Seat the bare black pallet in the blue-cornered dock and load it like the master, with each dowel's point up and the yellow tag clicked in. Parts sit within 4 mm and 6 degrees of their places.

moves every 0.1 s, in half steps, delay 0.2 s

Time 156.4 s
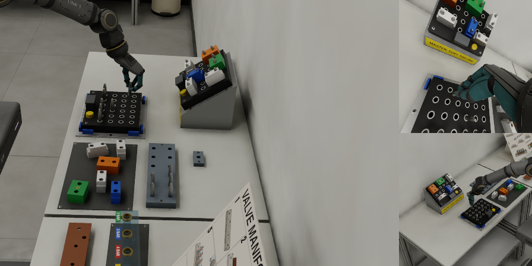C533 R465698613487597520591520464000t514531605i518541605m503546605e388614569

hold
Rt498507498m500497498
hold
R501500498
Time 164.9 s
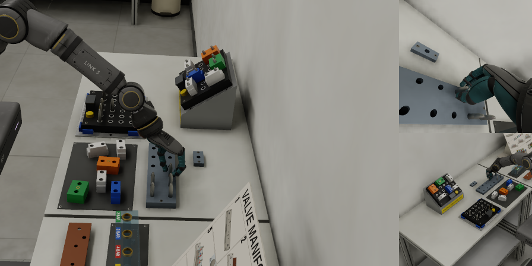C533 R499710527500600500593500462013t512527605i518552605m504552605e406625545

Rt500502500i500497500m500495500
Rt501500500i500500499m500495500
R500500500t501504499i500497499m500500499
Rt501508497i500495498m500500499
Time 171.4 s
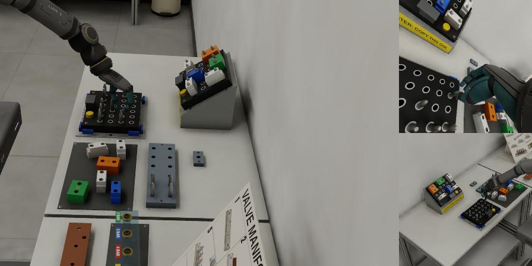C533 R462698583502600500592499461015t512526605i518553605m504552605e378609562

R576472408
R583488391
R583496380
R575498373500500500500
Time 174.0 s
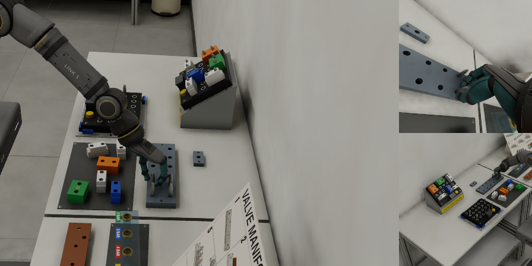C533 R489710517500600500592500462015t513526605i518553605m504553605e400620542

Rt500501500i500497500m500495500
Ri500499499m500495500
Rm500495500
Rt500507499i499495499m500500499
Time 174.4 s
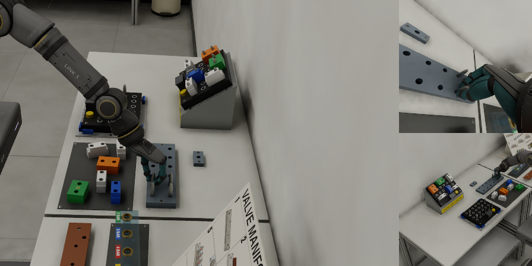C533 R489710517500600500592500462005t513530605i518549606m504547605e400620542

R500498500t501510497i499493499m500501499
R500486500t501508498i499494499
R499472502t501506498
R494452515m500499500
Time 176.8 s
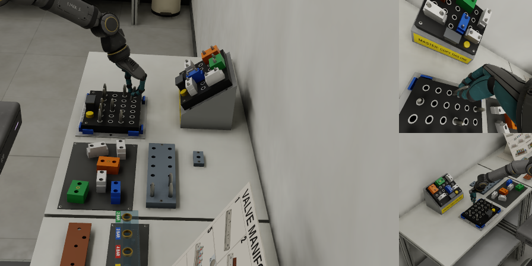C533 R468698606488598518591518463003t512531605i518548606m503545605e388614568

R503528542
R501522518
hold
hold
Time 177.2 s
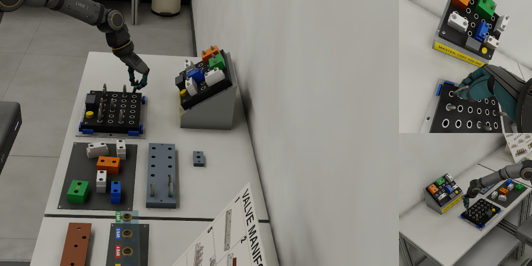C533 R469701619486597521591521464003t512531605i518548606m503545605e392619574

hold
hold
R500502494499500497500
R499504491496500494500
R500506489
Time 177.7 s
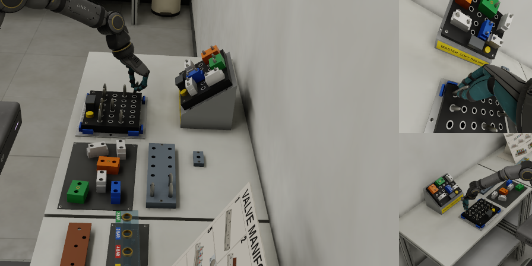C533 R469703620486597522591521464003t512531605i518548606m503545605e393619575

R501506492496500494500
R499504497490500492500
R496502505480500486500
R491502512469500481500
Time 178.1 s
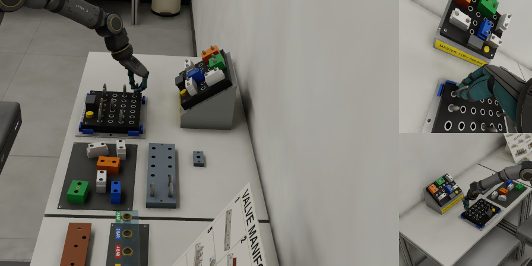C533 R469704619489597520591518464003t512531605i518548606m503545605e392619575

R490502515464500477500
R492506514471500482500
R494508509480500486500
R499512504
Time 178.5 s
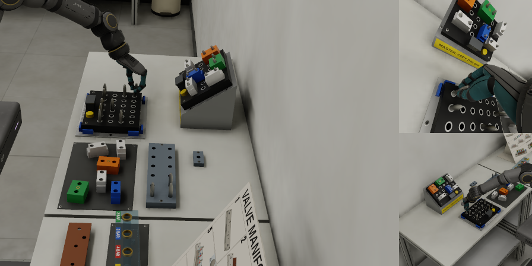C533 R468705620497600507592505462003t512531605i518548606m503545605e390620580

R500512500
hold
R501506498
hold
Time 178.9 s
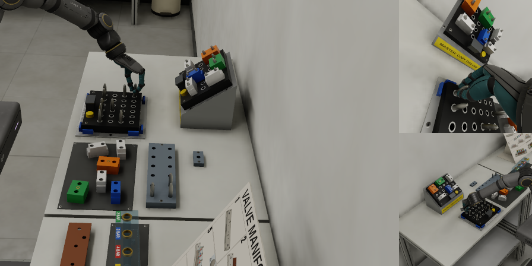C533 R467706621503600498592496462003t512531605i518548606m503545605e388622584

R501502498t503506498
hold
hold
Rt501503499i500497499
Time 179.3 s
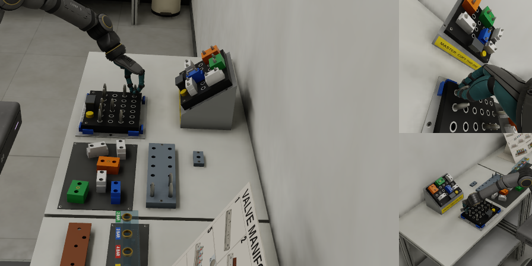C533 R467707621503600498592496462003t512531605i518548606m503545605e388622585

R501498498t499500500i500500501
R501496498t500499500i500501500m500501500
R501492498t500499500i500502499m500502500
R501482498t500498500i500504500m500503500
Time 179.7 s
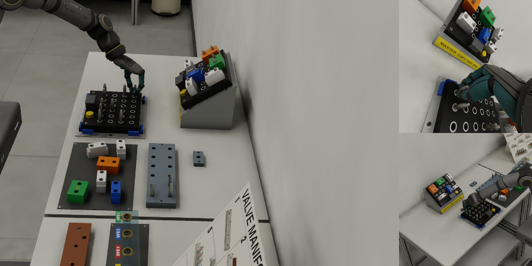C533 R467707621503600498592496462004t512531605i518549607m503545605e388622585

R501468498t500497500i500503499m500504500
R502442494t500494500i500506499m500507501
R507418488t501496500i500503499
R519408463i500502499m500504500
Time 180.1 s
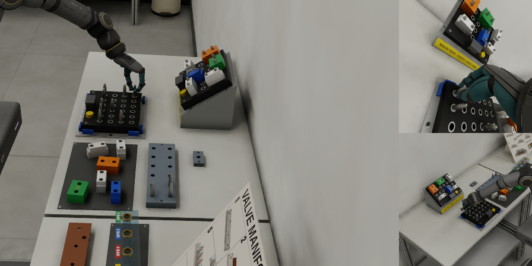C533 R467705621503600498592496462009t512528605i518552607m503547605e388622584

R532410435
R547430405501500503500
R556452387
R561472374
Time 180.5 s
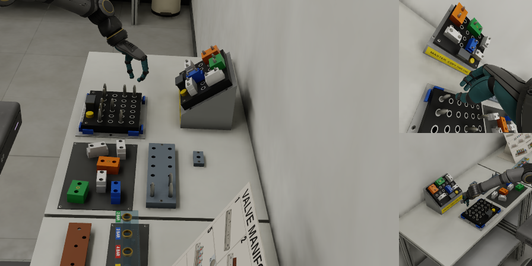C533 R470692617503600498592496462017t513525605i518554605m503553605e386617579

R562486366
R561494363i500499500
R558498362
R554500360
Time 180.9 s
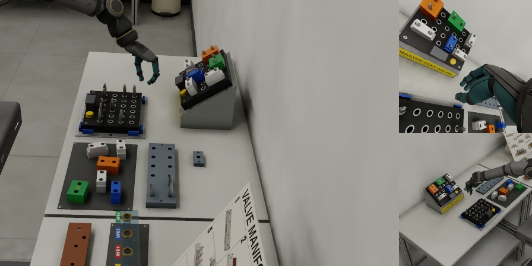C533 R479686599502600499593497462017t513525605i518554605m503553605e387615571

R550500359502500501500
R545498356
R541498355
R536498355499500502500
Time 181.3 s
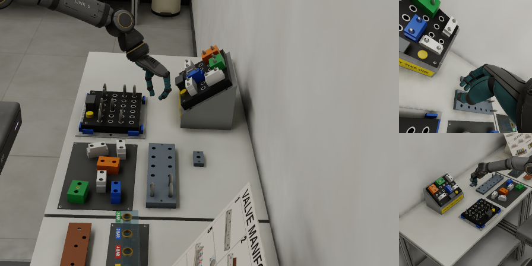C533 R488686577502600499593498462017t513524605i518553605m503553605e390614565

R533500354
R530500355
R526504355
R522510360502502501500
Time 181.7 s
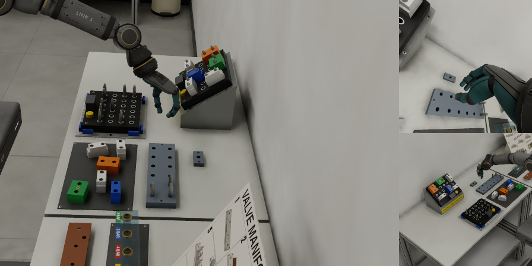C533 R494686555501600499593499462017t513524605i518553605m503553605e394615557

R519520367
R515536381
R510552399500500500500
R509566424
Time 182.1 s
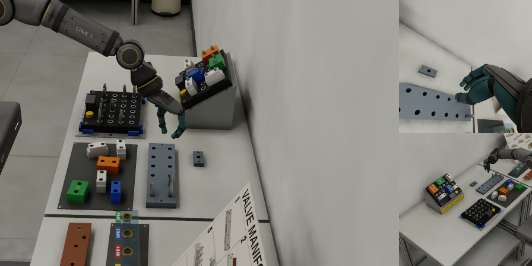C533 R498687533500600500592500462017t513524605i518553605m503553605e398617549

R504576446
R504580469
R501578486
R500568494
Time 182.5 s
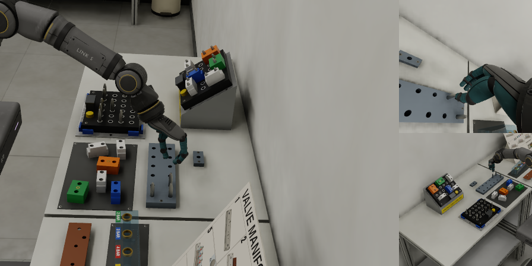C533 R500696519500600500592500462017t513524605i518553605m503553605e403622543

R499554497
R498534499
hold
hold
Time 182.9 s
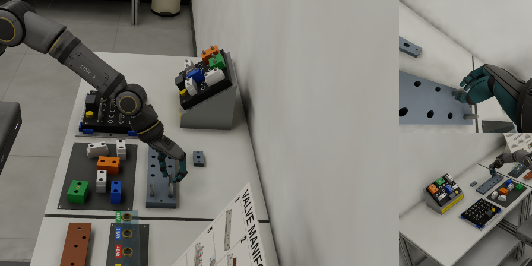C533 R500708517500600500592500462017t513524605i518553605m503553605e407626542

hold
hold
hold
hold
hold
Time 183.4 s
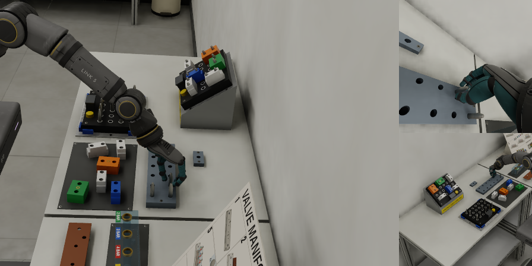C533 R500710517500600500592500462017t513524605i518553605m503553605e407626542

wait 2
Rt500507499i500495500m500496500
hold
Ri500495500m500496501
Rt500504500i500494500m500495500
Rt500499500i500499500m500495500
Rm500494499
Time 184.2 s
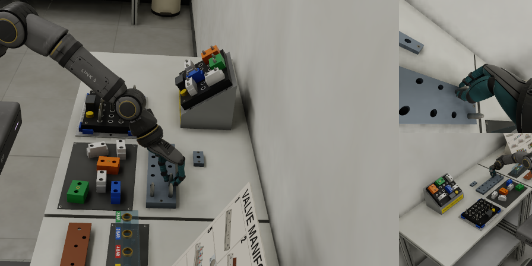C533 R500710517500600500592500462007t513530604i518549606m503549606e407626542

Rt500502500i499497499m500499500
Rt501507498i499494498m500500499
R500492500
R500480500t501505499
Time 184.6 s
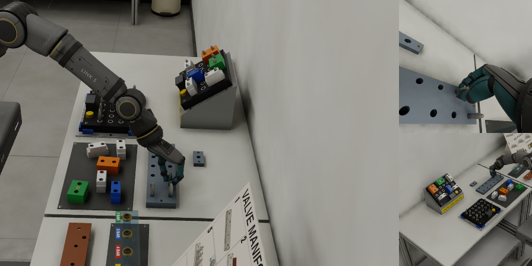C533 R500710517500600500592500462005t512529605i518548606m503545605e407626542

R495464507
R486450518502500501500
R471448545504500501500i500495499
R452456576507500505500
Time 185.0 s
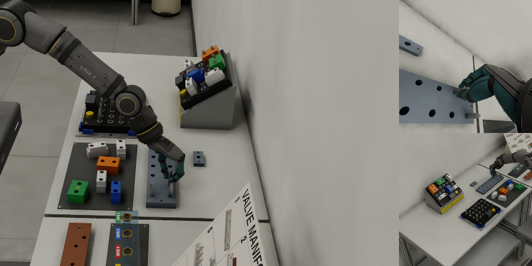C533 R500707518500600500592500462004t512530605i518547606m503545604e406625542

R438470602509500506500
R428482620510500506500t501505498
R427492628510500508500t501506498i499495498
R429496635512500509500i499494498
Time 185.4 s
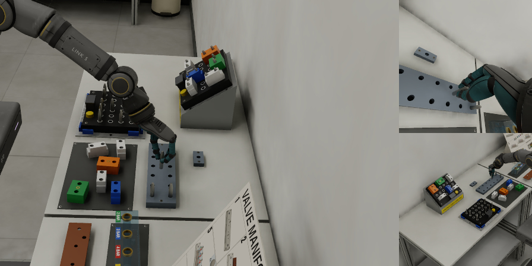C533 R492700530498600503592503462004t512530605i518547606m503545604e400619546

R434500637512500509500
R440500640512500509500e458480530
R447500643512500507500
R455500646512500507500
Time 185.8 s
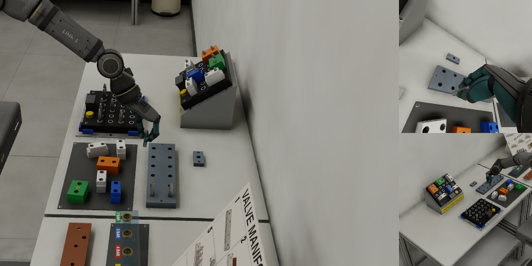C533 R481700551495599509592508462004t512530604i518547606m503545604e391613554

R463500647510500506500
R468500649510500508500
R476500646510500508500
R480500641510500506500
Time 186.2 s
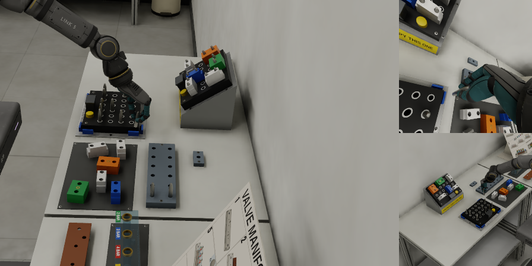C533 R474700574491599515592514463004t512530604i518547606m503545604e386611559

R485502628510498506500
R488506611509498506500
R492510585507500505500
R496516554
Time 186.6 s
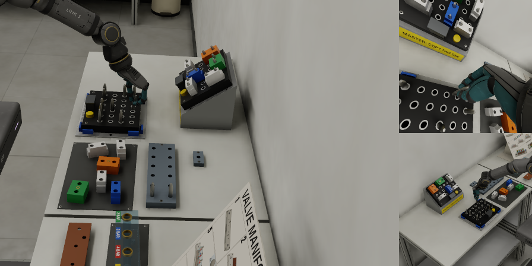C533 R470700596487597519591519464004t512530604i518547606m503545604e387613565

R498518527
hold
hold
hold
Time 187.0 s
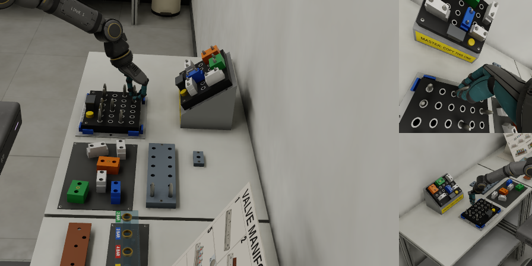C533 R469702605486597521591521464004t512530604i518547606m503545604e389615569

hold
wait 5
R500502494498500495500
R501504492497500490500
R502506490497500490500
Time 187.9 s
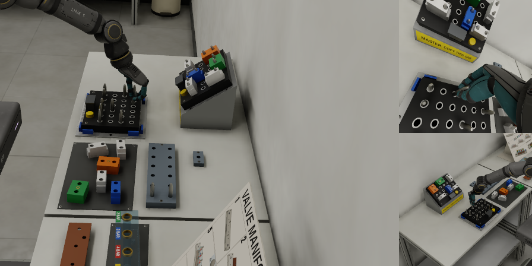C533 R469703605486597522591521464004t512530604i518547606m503545604e390615569

R503506493497500492500
R499506497488500491500
R496504505479500487500
R491504512469502481500
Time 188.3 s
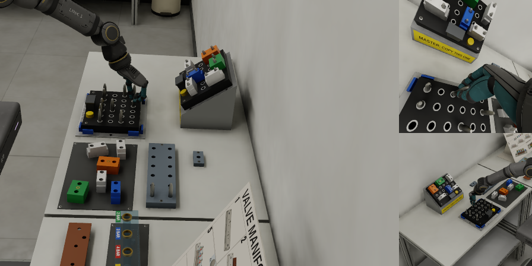C533 R469704604490598520592516464004t512530604i518547606m503545604e388615570

R490502515464500477500
R492504514471500480500
R494508509480500486500
R499512504
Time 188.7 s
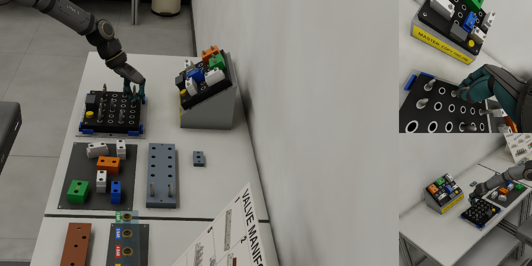C533 R468705605500600504592502462004t512530604i518547606m503545604e386616575

R500514500
hold
hold
hold
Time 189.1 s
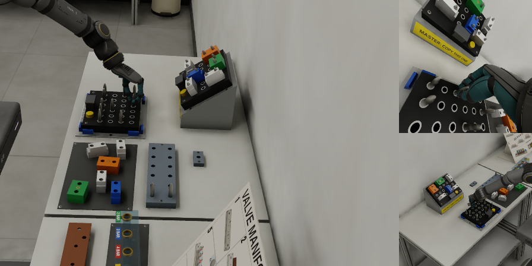C533 R468707606505600498592495462004t512530604i518547606m503545604e385617579

hold
Rt501503499i500497499
R501498498t500499500i500499500
R501496498i500501500m500501500
R501492498t500499500i500502500m500502500
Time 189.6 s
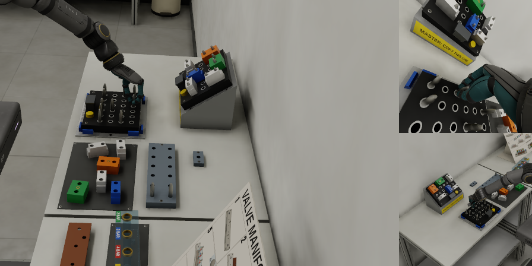C533 R468707606505600498592495462004t512530605i518547606m503545604e385618580

R501482498t500498500i500503500m500503500
R501468498t500497500i500503500m500504500
R502442494t501496500i500506500m500506501
R507422488t501498500i500504499
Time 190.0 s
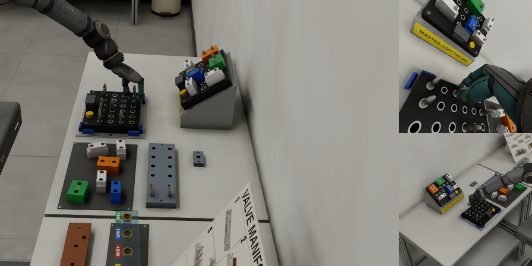C533 R468705606505600498592495462008t512528605i518549606m503548604e385617579

R521416463
R539428436m500502500
R555452406501500503500
R567474387
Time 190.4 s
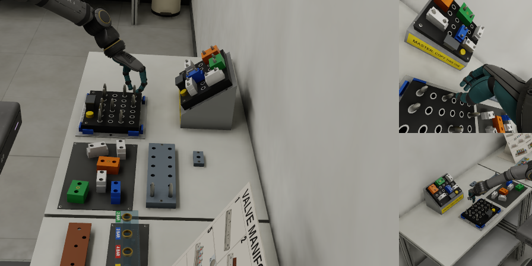C533 R470694603505600498592495462016t512525605i518554605m503553605e383614575

R570488373
R571496367
R564498362501500503500
R558498360
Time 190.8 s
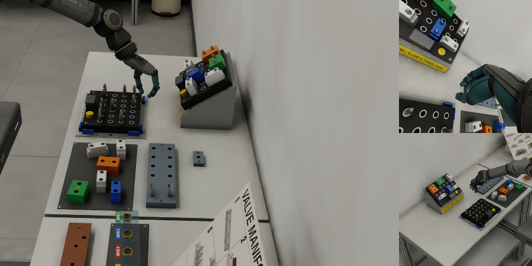C533 R480690586504600499592496462016t513525605i518554605m503554605e385613569

R549498356
R539500354
R529500352500500500500
R521498351
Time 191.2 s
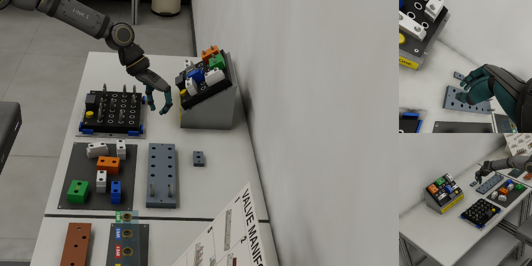C533 R489690565502600499593498462016t513525605i518554605m503554605e390614563

R511498349502500501500
R505498349
R496500348501500503500
R489502349
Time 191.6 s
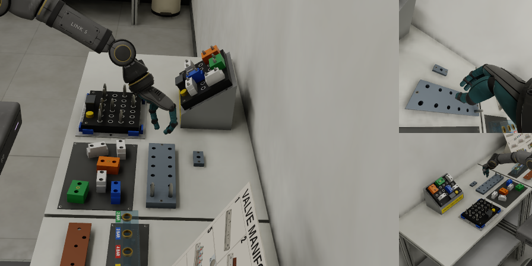C533 R492690542502600500593498462016t513525605i518554605m503554605e393615555

R484514358
R483528370
R486550400
R490568429
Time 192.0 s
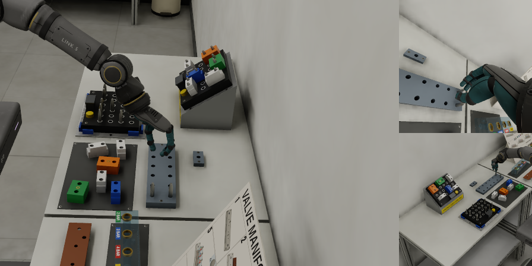C533 R491691518500600500593500462016t513525605i518554605m503554605e395615545

R495578459
R497580480
R499570493
R499554497
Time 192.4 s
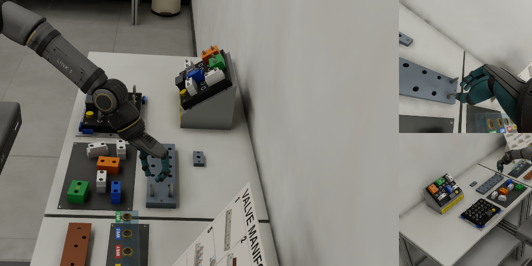C533 R490701507500600500593500462016t513525605i518554605m503554605e397619538

R500534500
hold
R500506500
hold
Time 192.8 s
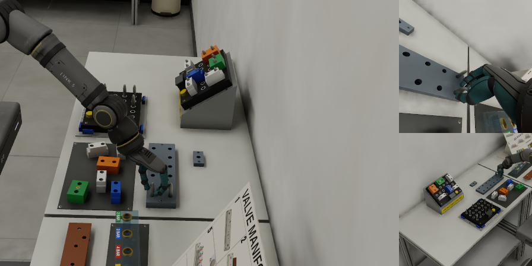C533 R490709507500600500593500462016t513525605i518554605m503554605e401622536

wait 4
R499500502
hold
hold
hold
